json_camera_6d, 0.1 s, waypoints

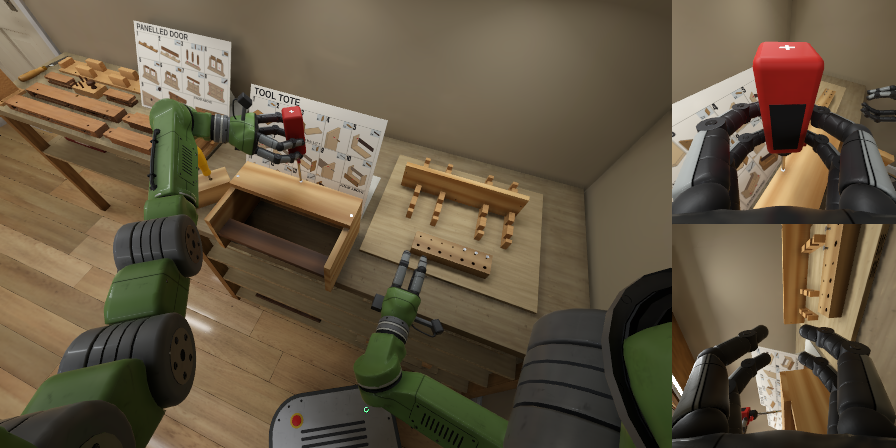R 170 92 687, 37 -68 62, -5 66 75, 34, tips 19 -24 147, 18 25 147, -18 25 146, -18 -25 147. L -94 -195 717, 94 6 35, 15 82 -55, 35, tips 19 25 146, 18 -25 145, -18 -24 144, -18 26 146. Base. Camera 1561, 0 -56 -83
{"right": {"position": [0.170, 0.092, 0.687], "rotation": [0.926, 0.311, -0.214, -0.048, 0.659, 0.751], "gripper": 0.034, "thumb": [0.019, -0.024, 0.147], "index": [0.018, 0.025, 0.147], "middle": [-0.018, 0.025, 0.146], "ring": [-0.018, -0.025, 0.147]}, "left": {"position": [-0.094, -0.195, 0.717], "rotation": [0.316, -0.572, -0.757, 0.154, 0.818, -0.554], "gripper": 0.035, "thumb": [0.019, 0.025, 0.146], "index": [0.018, -0.025, 0.145], "middle": [-0.018, -0.024, 0.144], "ring": [-0.018, 0.026, 0.146]}, "base": [0.000, 0.000, 0.000]}

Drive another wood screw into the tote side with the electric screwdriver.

{"right": {"position": [0.170, 0.091, 0.689], "rotation": [0.928, 0.307, -0.212, -0.049, 0.663, 0.747], "gripper": 0.034, "thumb": [0.019, -0.024, 0.146], "index": [0.018, 0.025, 0.147], "middle": [-0.018, 0.026, 0.147], "ring": [-0.018, -0.025, 0.147]}, "left": {"position": [-0.093, -0.187, 0.726], "rotation": [0.332, -0.574, -0.749, 0.135, 0.814, -0.565], "gripper": 0.020, "thumb": [0.018, -0.013, 0.125], "index": [0.018, 0.025, 0.115], "middle": [-0.018, 0.024, 0.116], "ring": [-0.018, -0.025, 0.114]}, "base": [0.000, 0.001, 0.000]}
